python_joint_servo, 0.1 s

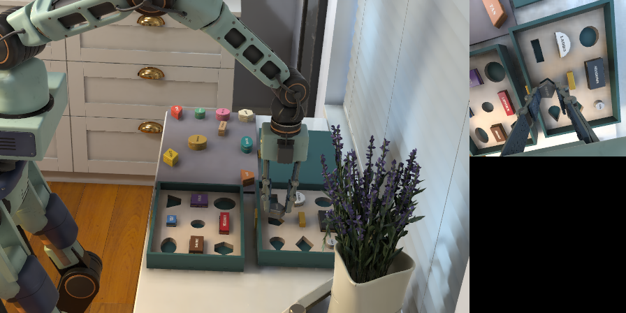R joints 24 57 29 85 -34 47 -73, 595 -48 75, 0 1 -100, 100 2 0, 33. Torso joints 391. Base. Camera 466 -1461 1015, 2 86 -51, 100 1 5
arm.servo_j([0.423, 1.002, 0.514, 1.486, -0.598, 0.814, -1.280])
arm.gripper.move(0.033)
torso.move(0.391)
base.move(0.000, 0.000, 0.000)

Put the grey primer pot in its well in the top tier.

arm.servo_j([0.416, 1.008, 0.501, 1.496, -0.607, 0.787, -1.264])
arm.gripper.move(0.029)
